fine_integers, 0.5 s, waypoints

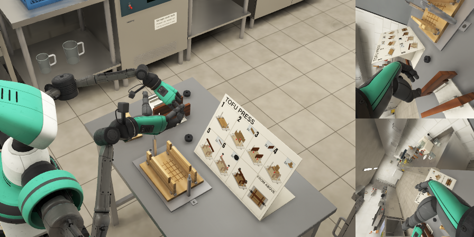R 444 -255 546, 74 67 -4, 64 -72 -26, 96, tips 15 -12 123, 21 106 124, 4 106 125, -13 107 122, -28 104 102. L 717 89 115, 54 3 -84, -6 100 -1, 25, tips 15 -27 124, 24 -67 125, 6 -67 126, -10 -40 66, -22 -39 60. Base. Camera -52 -1056 1409, 40 59 -70, 83 -56 1
44386,-25546,54552,-18353,-4395,-15868,9600,1493,-1202,12307,2112,10564,12424,394,10633,12532,-1255,10668,12163,-2815,10436,10223,71674,8910,11495,-803,25668,139,2469,1473,-2695,12425,2408,-6666,12536,589,-6662,12565,-993,-4005,6633,-2150,-3858,5958,0,0,0

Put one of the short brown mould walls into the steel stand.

44364,-25548,54554,-18350,-4397,-15871,9600,1492,-1200,12307,2113,10562,12425,393,10631,12533,-1256,10666,12164,-2815,10434,10224,72524,9775,11057,13,25290,56,2486,1486,-2684,12427,2412,-6672,12534,586,-6656,12568,-996,-4010,6633,-2103,-3907,5927,-3,-3,-2
